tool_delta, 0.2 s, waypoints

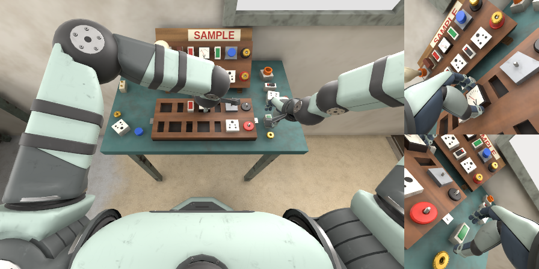R 244 524 336, 0 100 0, -2 0 100, 60, tips 13 3 104, 20 75 105, 5 75 105, -8 34 56. L 11 524 390, 0 100 1, 17 1 -99, 37, tips 8 -14 104, 20 -63 105, 6 -65 105, -8 -36 47. Base. Head 0 63. Camera 572, 0 89 45, 100 0 0

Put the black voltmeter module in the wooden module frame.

R501500500500500500501t500500500i500500500m500500500r500500500 L497501507499499498485t509459483i498522494m499522492r500500500
